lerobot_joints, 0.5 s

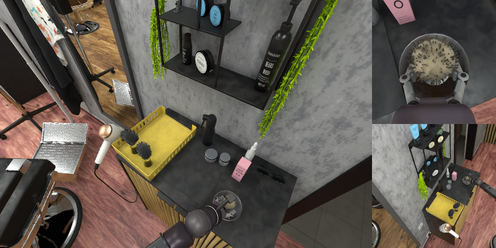R joints -36 117 119 0 -38 0, 749 517 49, 63 46 -62, 60 -80 1, 49. Torso joints 605. Camera 593 309 775, -1 64 -77, 100 3 1
{"j1.pos": -36.5, "j2.pos": 117.2, "j3.pos": 119.1, "j4.pos": -0.3, "j5.pos": -38.3, "j6.pos": -0.5, "grip.pos": 69, "t1.pos": 604.9}

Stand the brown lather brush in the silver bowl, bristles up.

{"j1.pos": -36.4, "j2.pos": 86.1, "j3.pos": 87.9, "j4.pos": 0.0, "j5.pos": -31.0, "j6.pos": -0.6, "grip.pos": 69, "t1.pos": 604.9}
